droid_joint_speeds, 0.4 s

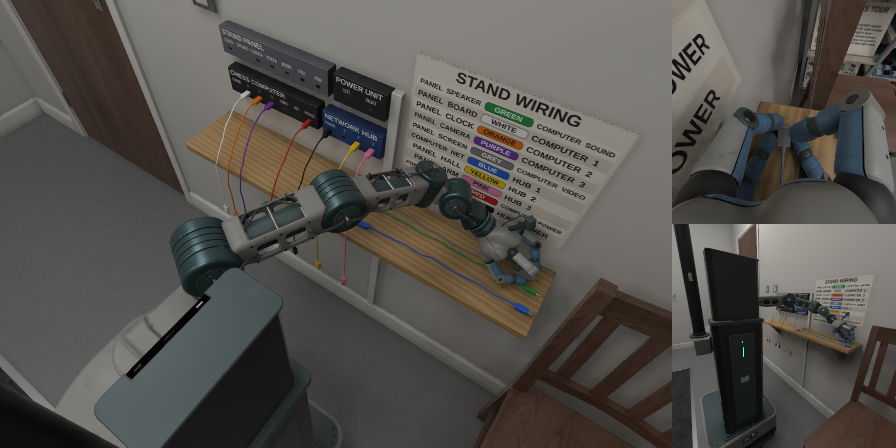R joints 92 27 77 36 40 21 154, -453 -638 800, -79 -15 -60, 28 77 -57, 22, tips 0 -14 157, 21 0 125, 0 27 157, -28 0 157. Torso joints 491. Base. Camera -399 66 1693, 35 -50 -80, -82 -58 0

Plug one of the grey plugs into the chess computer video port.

[0.00, 0.00, 0.00, 0.00, 0.00, 0.00, 0.00, 0.83, 0.000, 0.000, 0.000, 0.000, 0.000, 0.000, 0.000, 0.008, 0.000, -0.008, 0.000, 0.002, 0.000, 0.000, 0.000, 0.000]
